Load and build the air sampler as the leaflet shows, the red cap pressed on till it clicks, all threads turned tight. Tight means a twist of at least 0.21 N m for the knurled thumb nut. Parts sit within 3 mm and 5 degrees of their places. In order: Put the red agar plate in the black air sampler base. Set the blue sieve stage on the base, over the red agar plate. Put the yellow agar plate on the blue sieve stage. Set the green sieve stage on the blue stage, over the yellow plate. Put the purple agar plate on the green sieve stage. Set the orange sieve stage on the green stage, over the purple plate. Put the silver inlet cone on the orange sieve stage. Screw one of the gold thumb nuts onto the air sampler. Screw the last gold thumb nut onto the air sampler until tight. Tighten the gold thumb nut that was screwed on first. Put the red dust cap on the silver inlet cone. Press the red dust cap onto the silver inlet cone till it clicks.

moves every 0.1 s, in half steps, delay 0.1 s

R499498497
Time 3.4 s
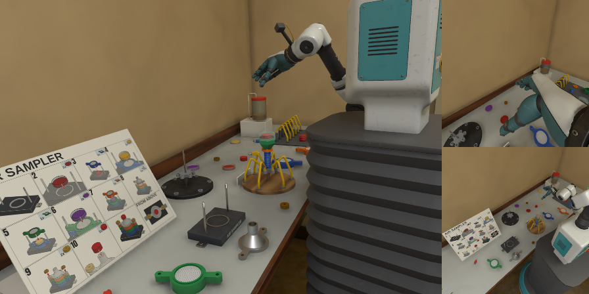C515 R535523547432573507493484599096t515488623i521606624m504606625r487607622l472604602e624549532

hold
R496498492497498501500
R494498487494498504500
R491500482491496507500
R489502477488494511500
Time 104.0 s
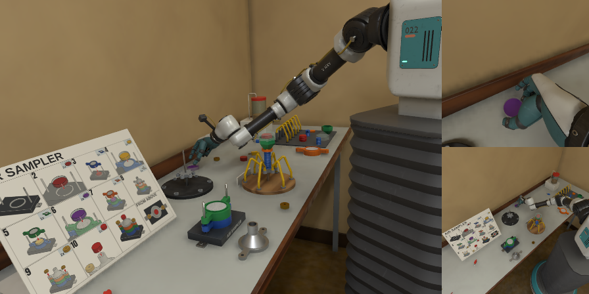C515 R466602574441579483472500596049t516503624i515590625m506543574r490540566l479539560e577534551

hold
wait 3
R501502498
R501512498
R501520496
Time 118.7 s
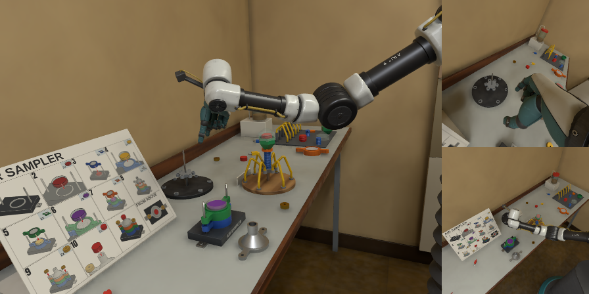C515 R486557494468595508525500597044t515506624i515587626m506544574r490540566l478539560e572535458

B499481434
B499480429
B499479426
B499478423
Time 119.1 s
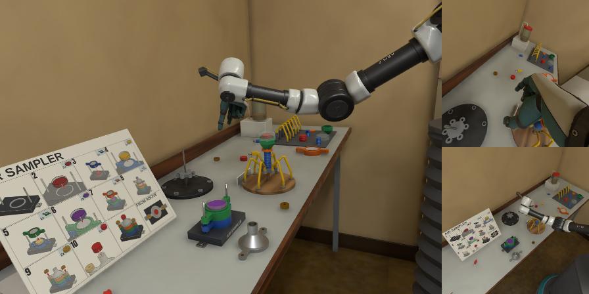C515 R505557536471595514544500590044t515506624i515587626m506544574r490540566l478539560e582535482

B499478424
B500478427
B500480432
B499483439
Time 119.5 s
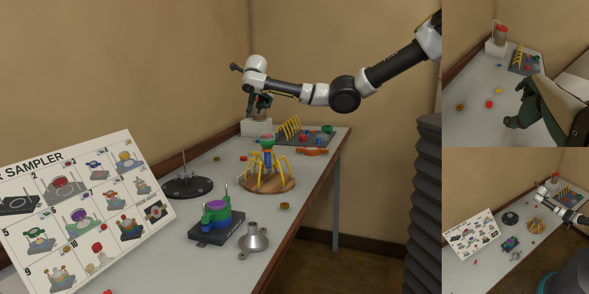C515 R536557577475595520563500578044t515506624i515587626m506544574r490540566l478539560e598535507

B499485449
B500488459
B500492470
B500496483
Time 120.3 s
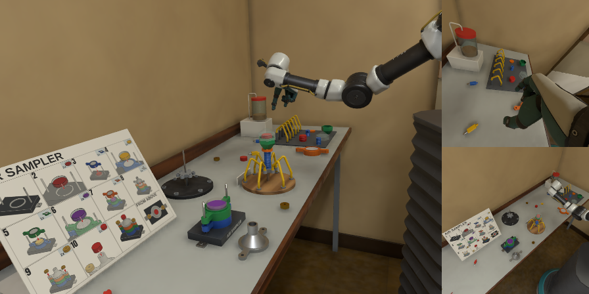C515 R563557601478595524575500566044t515506624i515587626m506544574r490540566l478539560e616535524

hold
hold
hold
hold
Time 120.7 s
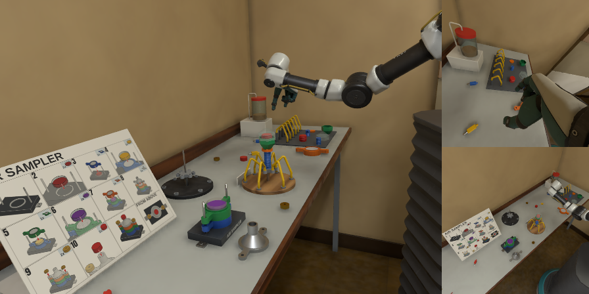C515 R564557601478595524575500566044t515506624i515587626m506544574r490540566l478539560e616535525

hold
Rt500499500i501502500m500500503
Rt500494501i503508501m499502518
Rt500488500i506514500m499521540
Rt501485499i506514499m500544545
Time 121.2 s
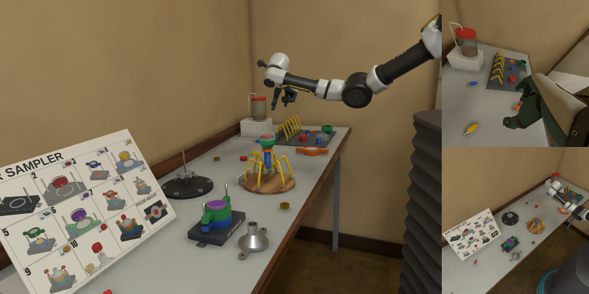C515 R563557601478595524575500566051t514502625i517593626m506543585r490540566l478539560e616535525

Rt501488498i506510498m501554533
Rm501538514
Rm501523501
Rm500512499
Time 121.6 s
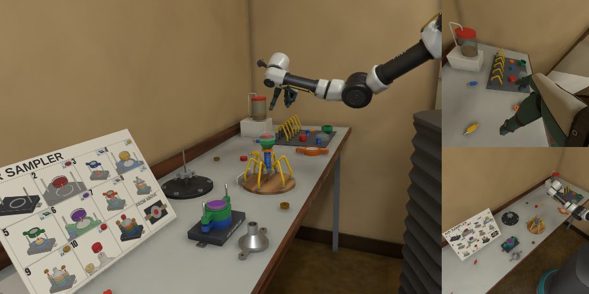C515 R563557601478595524575500566096t515488623i523605625m506597627r490540566l478539560e616535525

Rt500503501i500498501m500504499
R510502497498500499500m500497500l501500499
R518510496497498497500t500502501m500498500l501500500
R536526493494496494500t500503501i500498501m500498500
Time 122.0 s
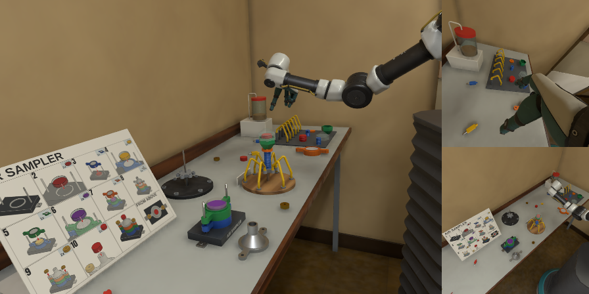C515 R564557601479595524575500567096t516490624i523603625m506602625r490540566l479539560e617535525

R553542493491494490500t499501500i500499500m500501500
R568558492487492487500
R578566489484490484500
R582570488482488483500t500499500i501504499
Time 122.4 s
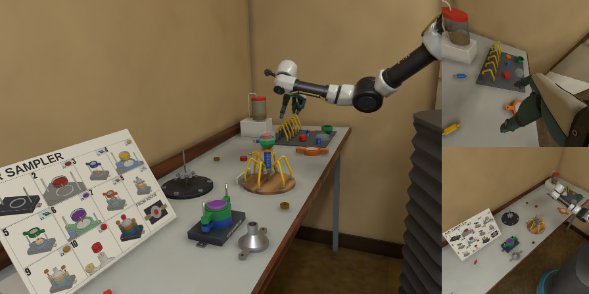C515 R575567599485598516572500570093t515492624i523598627m506602625r490540566l479539560e627540528

R582570488483488481500
R580574489485490482500
R572576489486492485500
R554574491489494490500
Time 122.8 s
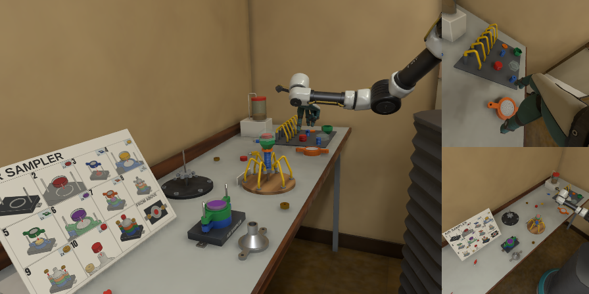C515 R591583597496600504566500575096t515491624i524602626m506602625r490540566l479539560e643544531

R532568494494496494500
R515554494
R504538495
R499522497
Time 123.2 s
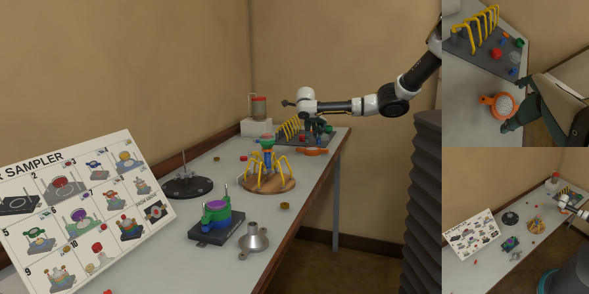C515 R597596596500600500564500577096t515491624i524602625m506602625r490540566l479539560e649547530

R500510500
R501502498
hold
hold
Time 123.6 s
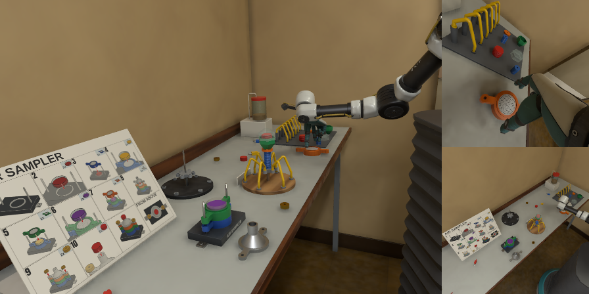C515 R597599596500600500564500577096t515491624i524602625m506602625r490540566l479539560e648548529

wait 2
R501508498
R501520496
R501528496
R501528498
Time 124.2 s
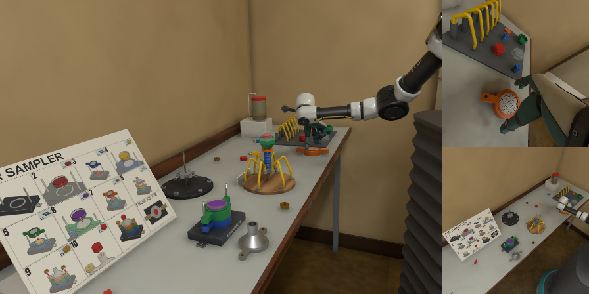C515 R597602596500600500564500577096t515491624i524602625m506602625r490540566l479539560e647549528

R501526498
R501522496
R501510498
hold
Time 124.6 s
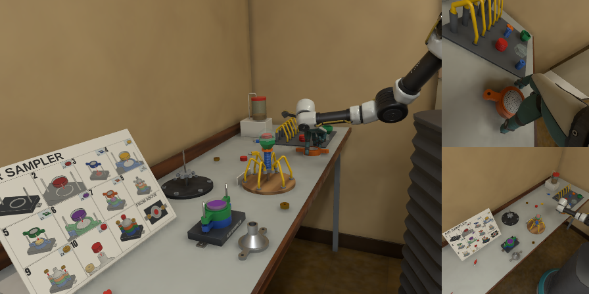C515 R597607596500600500564500577096t515491624i524602625m506602625r490540566l479539560e645550526

hold
Rt500506500i500496500m500494500
Rt500512500i500490500m500488500
Rt500512500i500490500m500488500
Rt500511500i500490500m500488500
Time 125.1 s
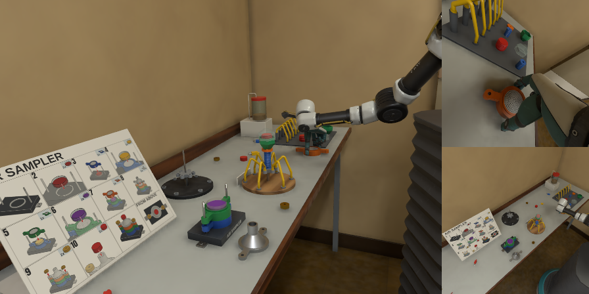C515 R597608596500600500564500577085t515497625i524597626m506597625r490540566l479539560e645550525

Rt500506500i500497500m500495500
Rt500501500i500497500m501500500
Rt500509500i499499500m500497499r500500499l500500499
Rt501518500i499495500m500493499r500500497l500500498
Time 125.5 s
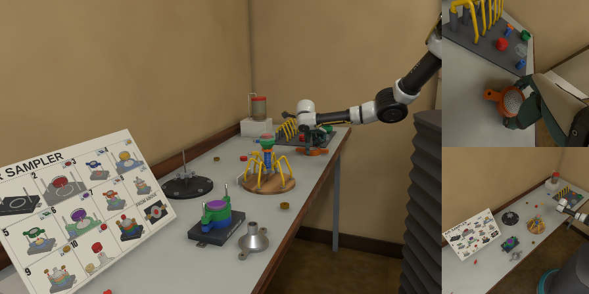C515 R597608596500600500564500577071t515503624i524590626m506589626r490540566l479539560e645550525

Rt501525498i499491500m500489498l501500497
Ri499490500r500500497
Rt501523498i499489500m500487499r500500497l501500497
Rr500500497
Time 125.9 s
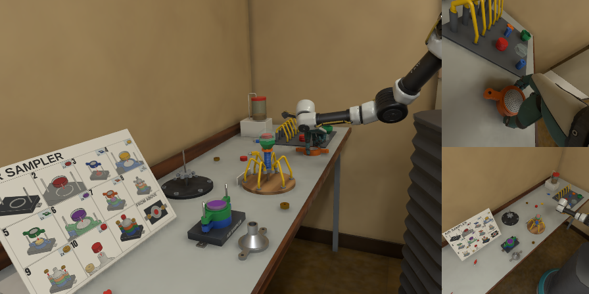C515 R597608596500600500564500577068t515507624i524591625m506590625r490540563l480539557e645550525

Rr500500497l500500498
Rr500500497l500500498
R501490498
R501476498r500501497l500501498
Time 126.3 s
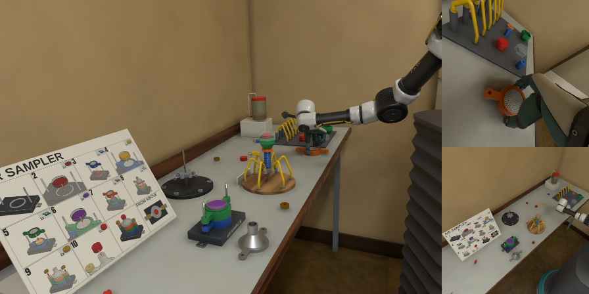C515 R597608596500600500564500577068t515507624i524590625m506589625r490540559l479539554e645550525

R497456497500498500500
R489438496500496500500
R467426493500490500500t500522498i500489500r499501499l500501499
R439420487500482500500
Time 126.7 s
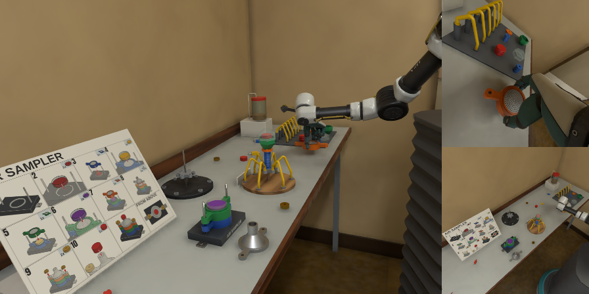C515 R596599595500600500563500578068t515507624i524590625m506589625r491541557l479540552e647549527

R417416482500476500500
R410418479500474500500r500501499l500501499
R409418481500474500500
R409416481500472500500
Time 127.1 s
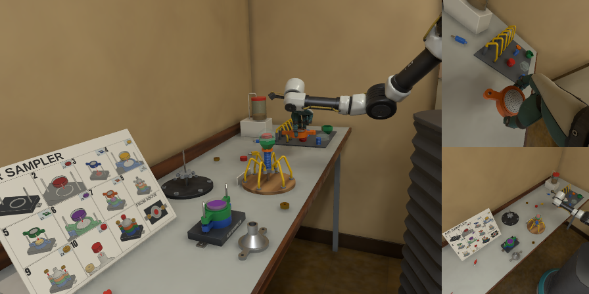C515 R580583593500600500549500587068t515506624i524590625m506589625r490542556l478541551e637547526

R411418482500472500500
R409416481500474500500
R413418483502474501500
R419424483502476501500
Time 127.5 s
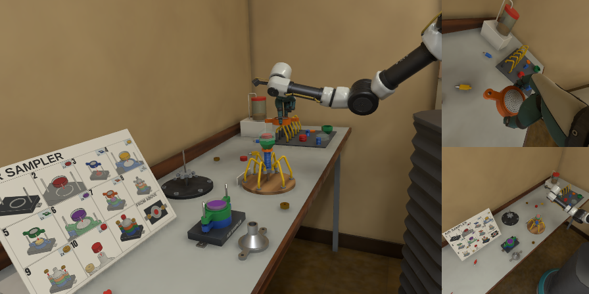C515 R561568590500600499532500595068t515506624i524590625m506589625r490542556l478542551e620541522

R436438484500480500500
R455456489499486502500
R479474493
R493486495t502523498r500501500
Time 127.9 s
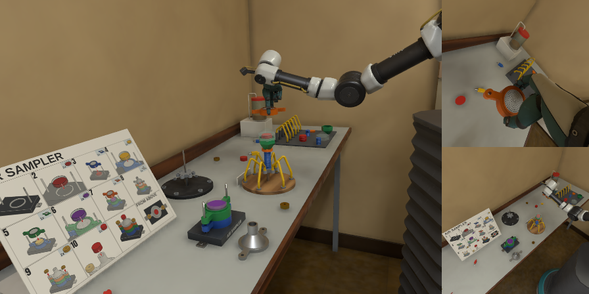C515 R549557587500600499520500598068t515506624i524590625m506589625r490542556l478542551e608533518

R501492498502498501500
hold
hold
B500500501
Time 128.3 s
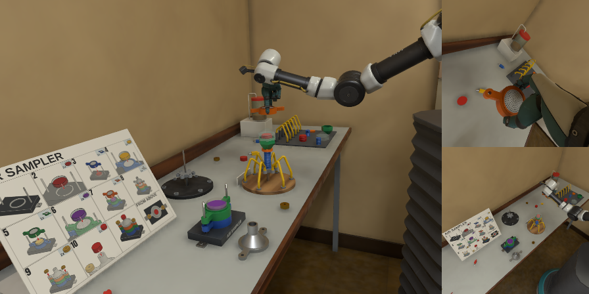C515 R548557587500600500519500598068t515506624i524590625m506589625r490543556l478542551e607532518

B500503508
B499508520
B498513535
B497518548
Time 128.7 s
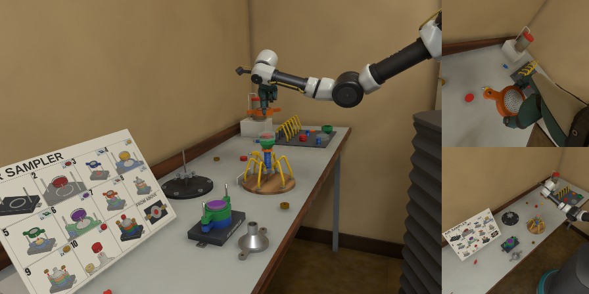C515 R542557581500600500515500599068t515506624i524590625m506589625r490543556l478542551e605533515

B496522560
B495525567
B495526571
B495526571
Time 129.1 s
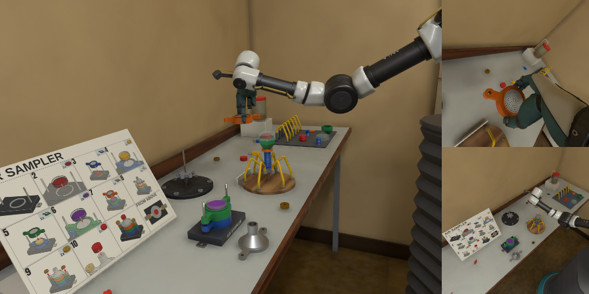C515 R516557546500600500497500600068t515506624i524590625m506589625r490543556l478542551e591533495

B495525569
B496524565
B497520555
B497516544
